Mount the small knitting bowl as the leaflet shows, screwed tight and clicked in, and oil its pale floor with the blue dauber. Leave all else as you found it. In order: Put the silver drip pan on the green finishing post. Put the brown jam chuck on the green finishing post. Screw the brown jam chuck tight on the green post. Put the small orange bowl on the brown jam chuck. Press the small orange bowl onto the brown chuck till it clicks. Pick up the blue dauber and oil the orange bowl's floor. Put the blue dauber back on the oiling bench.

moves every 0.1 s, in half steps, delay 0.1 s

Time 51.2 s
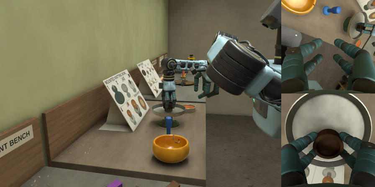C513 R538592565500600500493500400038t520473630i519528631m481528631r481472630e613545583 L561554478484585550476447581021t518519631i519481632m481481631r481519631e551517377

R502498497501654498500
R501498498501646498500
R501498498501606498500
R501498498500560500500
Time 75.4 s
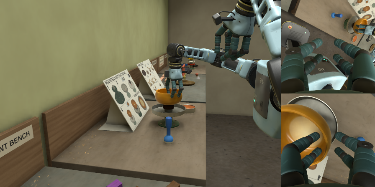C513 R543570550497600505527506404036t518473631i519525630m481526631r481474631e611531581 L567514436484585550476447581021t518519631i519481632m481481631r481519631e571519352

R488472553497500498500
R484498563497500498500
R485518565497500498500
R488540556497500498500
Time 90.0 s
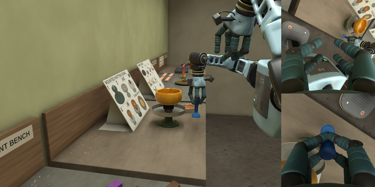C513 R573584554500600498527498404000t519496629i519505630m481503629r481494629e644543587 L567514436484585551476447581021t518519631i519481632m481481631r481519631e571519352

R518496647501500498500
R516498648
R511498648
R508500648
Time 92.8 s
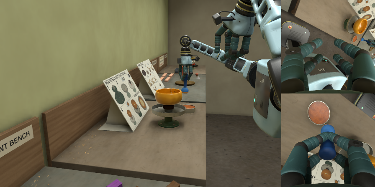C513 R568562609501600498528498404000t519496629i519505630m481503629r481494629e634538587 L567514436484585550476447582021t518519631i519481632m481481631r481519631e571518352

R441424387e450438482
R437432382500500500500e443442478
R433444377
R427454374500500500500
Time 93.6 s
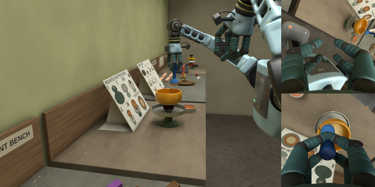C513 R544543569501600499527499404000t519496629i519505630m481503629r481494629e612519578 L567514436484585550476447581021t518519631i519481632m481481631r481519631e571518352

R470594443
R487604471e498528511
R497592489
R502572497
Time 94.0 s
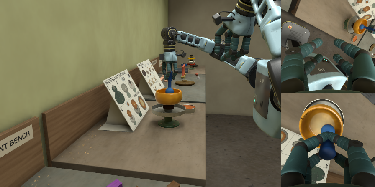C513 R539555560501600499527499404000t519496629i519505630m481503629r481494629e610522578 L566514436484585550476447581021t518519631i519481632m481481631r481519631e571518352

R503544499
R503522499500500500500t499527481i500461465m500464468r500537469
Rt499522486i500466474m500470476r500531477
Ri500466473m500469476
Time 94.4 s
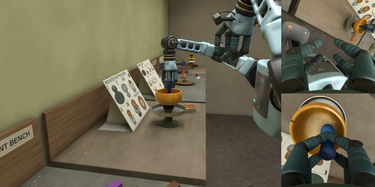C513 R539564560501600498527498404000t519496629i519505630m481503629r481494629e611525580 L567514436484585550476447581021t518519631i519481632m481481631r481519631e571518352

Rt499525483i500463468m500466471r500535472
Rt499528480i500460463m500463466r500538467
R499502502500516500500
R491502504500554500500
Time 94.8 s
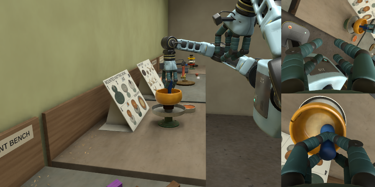C513 R539564560501600499526498403000t519496629i519505630m481503629r481494629e611525580 L567514436484585551476447581021t518519631i519481632m481481631r481519631e571519352

R483502506499594502500
R476502509499620502500
R476502514500632500500e485490489
R477502519500636500500e487488490
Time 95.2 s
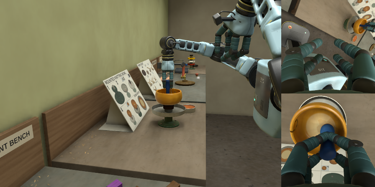C513 R536564560500600498479498402000t519496629i519505630m481503629r481494629e609524579 L567514436484585550476447581021t518519631i519481632m481481631r481519631e571519352

R484502519500604500500
R499502506500520500500
R512502491499436502500
R523502484499378502500
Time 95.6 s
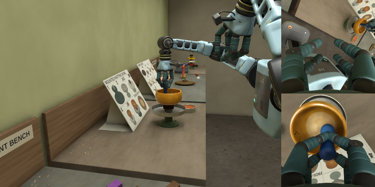C513 R534564562500600498439498421000t519496629i519505630m481503629r481494629e608523578 L567514436484585551476447581021t518519631i519481632m481481631r481519631e571518352

R530502485499356502500
R534502490502348501500e517510510
R536502498502346501500e523508511
R536502505500346500500
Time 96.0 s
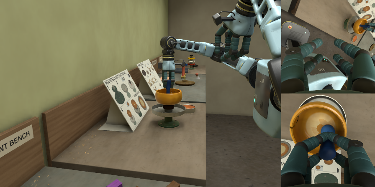C513 R538564560500600498512498401000t519496629i519505630m481503629r481494629e610525579 L567514436484585551476447581021t518519631i519481632m481481631r481519631e571519352

R534504513500346500500
R529504522501346498500
R523504527502344501500
R518504533500344500500
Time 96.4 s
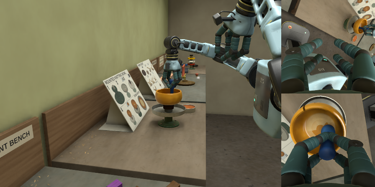C513 R543564562501600499589499454000t519496629i519505630m481503629r481494629e615527582 L567514436484585551476447581021t518519631i519481632m481481631r481519631e571519352

R509504536500346500500e509508505
R502504536502346501500e503502502
R494504534502346501500
R486504531502346501500
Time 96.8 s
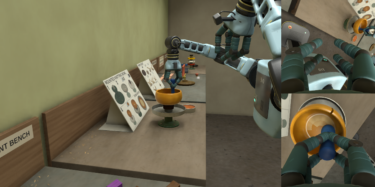C513 R544564567501600500596499527000t519496629i519505630m481503629r481494629e616528583 L567514436484585551476447581021t518519631i519481632m481481631r481519631e571519352

R479504527502346501500
R473504519502344501500
R470504512502344501500
R467504504502344501500e474496489
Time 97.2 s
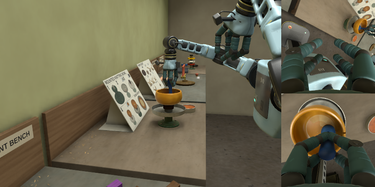C513 R541564571500600501543499590000t519496629i519505630m481503629r481494629e614529582 L567514436484585550476447581021t518519631i519481632m481481631r481519631e571519352

R468504495499346502500
R470504487499346502500
R474504480499346502500
R478504474501346503500
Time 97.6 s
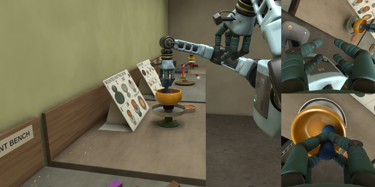C513 R535564570499600500450499587000t519496629i519505630m481503628r481494629e609529580 L567514436484585550476447581021t518519631i519481632m481481631r481519631e571519352

R485504470501344503500e483500493
R492504465499344502500e487502495
R499504474500380500500e495498497
R501504491500466500500
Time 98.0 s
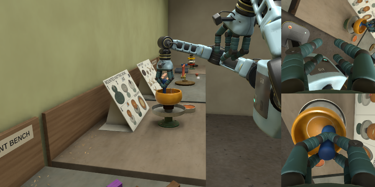C513 R533564566498600500404498529000t519496629i519505630m481503629r481494629e607529579 L567514436484585550476447581021t518519631i519481632m481481631r481519631e571519352

R503504511500552500500
R505504524498610499500
R511502529498636499500
R516502528498644499500
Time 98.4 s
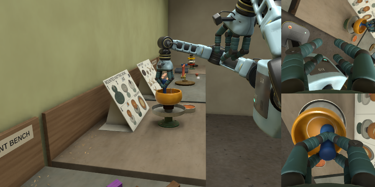C513 R533564567498600500413499549000t519496629i519505630m481503629r481494629e607529579 L567514436484585550476447581021t518519631i519481632m481481631r481519631e571519352

R523502525501646498500
R528502519501644498500e523498509
R531502514501644498500e523496509
R534502508501646498500e529498510
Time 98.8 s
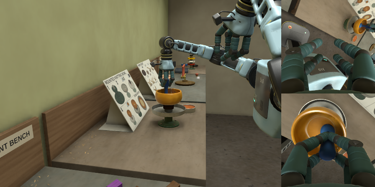C513 R537564571499600501485499599000t519496629i519505630m481503629r481494629e611529581 L567514436484585551476447581021t518519631i519481632m481481631r481519631e571519352

R535502500501646498500e523500509
R535502492500646500500e523502509
R530502485498644499500e518500506
R526502478498644499500
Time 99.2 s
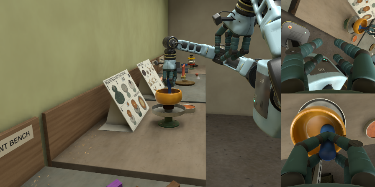C513 R542564570499600501562499579000t519496629i519505630m481503629r481494629e615529582 L567514436484585550476447581021t518519631i519481632m481481631r481519631e571519352

R520502474499644497500
R515502470499646497500
R509502468499646497500
R501502466498646499500e491490495
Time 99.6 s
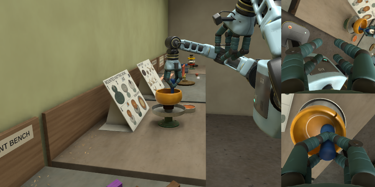C513 R544564567501600501598499520000t519496629i519505630m481503629r481494629e616529583 L567514436484585550476447581021t518519631i519481632m481481631r481519631e571519352

R493502468498646499500e488486493
R487502471498644499500
R480502475498644499500
R476502481498644499500
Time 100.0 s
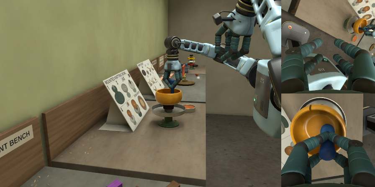C513 R542564562501600500576499435000t519496629i519505630m481503629r481494629e614526581 L567514436484585550476447581021t518519631i519481632m481481631r481519631e571519352

R476502486498628499500
R483502493497588501500
hold
hold
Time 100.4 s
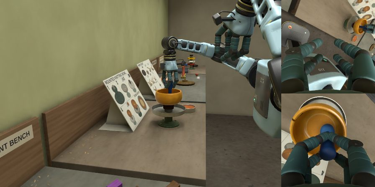C513 R539564560501600498529498404000t519496629i519505630m481503629r481494629e611526580 L567514436484585550476447581021t518519631i519481632m481481631r481519631e571519352

hold
hold
R500476500500500500500
R501448498
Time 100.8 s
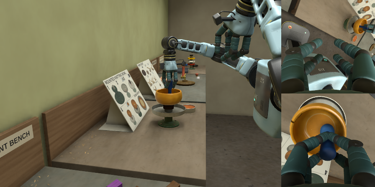C513 R539564560501600498527498404000t519496629i519505630m481503629r481494629e611525580 L567514436484585550476447581021t518519631i519481632m481481631r481519631e571519352

R501410498e488462481
R502388489
R498398455
R491430416
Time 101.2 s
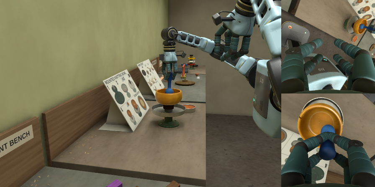C513 R539551559501600498527498404000t519496629i519505630m481503629r481494629e610521578 L567514436484585550476447581021t518519631i519481632m481481631r481519631e571519352

R487480384
R483520370
R484554368
R486572374e454502471
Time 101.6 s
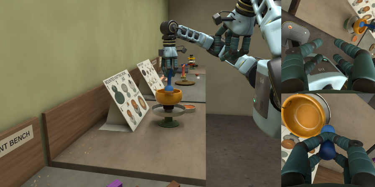C513 R536549539501600499527499404000t519496629i519505630m481503629r481494629e602516571 L566514436484585550476447581021t518519631i519481632m481481631r481519631e571519352

R489588380e454506471
R489598387
R490608397
R490616406
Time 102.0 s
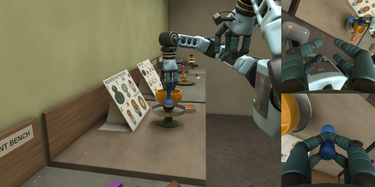C513 R533564520501600499527499404000t519496629i519505630m481503629r481494629e594517566 L567514436484585550476447581021t518519631i519481632m481481631r481519631e571518352

R491624421
R494630434497500501500
R497626454
R501614470497500501500
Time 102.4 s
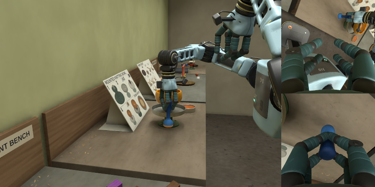C513 R532581509501600499527499404000t519496629i519505630m481503629r481494629e588522563 L566514436484585550476447581021t518519631i519481632m481481631r481519631e571518352

R501590487
R503566495
R503538499
hold
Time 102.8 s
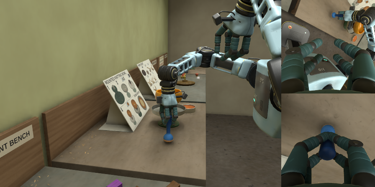C513 R531596507501600498527498404000t519496629i519505630m481503629r481494629e584529562 L567514436484585550476447581021t518519631i519481632m481481631r481519631e571518352

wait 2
Rt499526482i500462467m500465470r500536471
Rt499521487i500468476m500471479r500530479
Rt499518489i500471479m500475482r500526482
R502500501500502500500t499502497i500490492m500493494r500509494
Rt499483501i500514500m500516501r500487501
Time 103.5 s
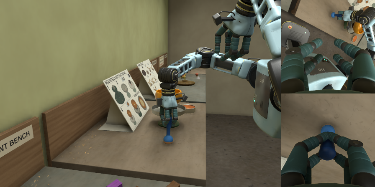C513 R531597507501600498527498404000t519496629i519505630m481503629r481493629e584529562 L567514436484585551476447581021t518519631i519481632m481481631r481519631e571519352

R502500501500498500500t499477502i500523501m500525502r500479502
Rt499478502i500524502m500525503r500478502
R504500500500498500500t500488501i500520501m500521502r500486502
R504488500t500496500i500508500m500508500
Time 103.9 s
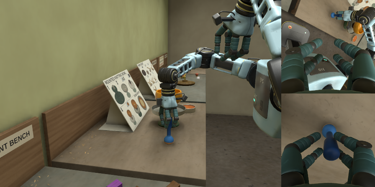C513 R531597507501600498528498404036t518473631i519525631m481525631r481475631e584529562 L567514436484585551476447581021t518519631i519481632m481481631r481519631e571518352

R503470502i500501500m500501500
R502440501e508472498
R502414501e510460494
R502396501
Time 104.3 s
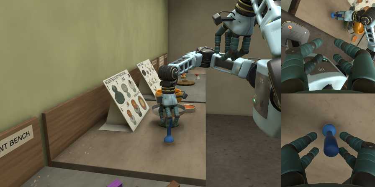C513 R532593507501600498528498404042t519471631i519530631m481529631r481472631e585527562 L567514436484585551476447581021t518519631i519481632m481481631r481519631e571519352

R503392499i500499500m500499500
R502402501
R502420501
R502444501
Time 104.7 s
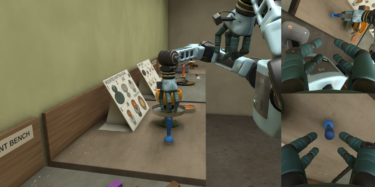C513 R531577507501600498528498404041t519471631i519529631m481528631r481471631e587520561 L567514436484585551476447581021t518519631i519481632m481481631r481519631e571519352

R503468502
hold
hold
hold
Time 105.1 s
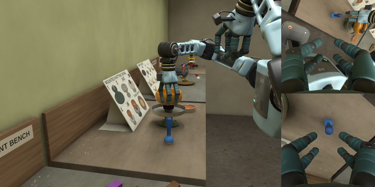C513 R532570507501600498528498404041t519471631i519528631m481528631r481471631e587518560 L567514436484585551476447581021t518519631i519481632m481481631r481519631e571519352

hold
hold
hold
hold
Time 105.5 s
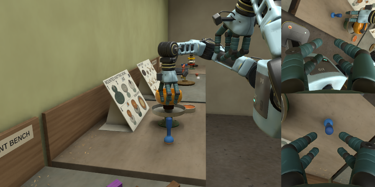C513 R532569507501600498528498404041t519471631i519528631m481528631r481471631e587518560 L567514436484585551476447581021t518519631i519481632m481481631r481519631e571519352

hold
hold
hold
hold
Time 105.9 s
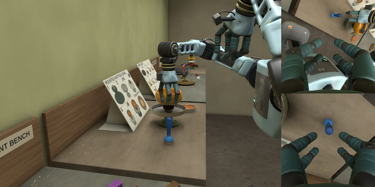C513 R532570507501600498528498404041t519471631i519528631m481528631r481471631e587518560 L567514436484585551476447581021t518519631i519481632m481481631r481519631e571519352

done
